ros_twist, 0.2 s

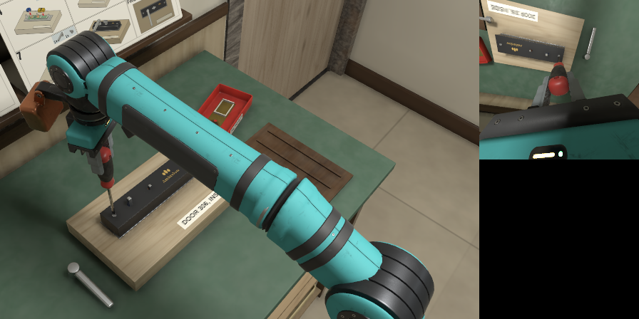R 817 119 267, 0 -1 -100, -47 88 0, 31. Base. Camera 250 427 992, 41 -52 -75, -72 -69 8

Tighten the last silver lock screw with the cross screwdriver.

twist: {linear: {x: -0.003, y: -0.006, z: 0.004}, angular: {x: 0.03, y: -0.01, z: 2.08}}
gripper: {position: 0.022}
cmd_vel: {linear: {x: 0.000, y: 0.000}, angular: {z: 0.00}}
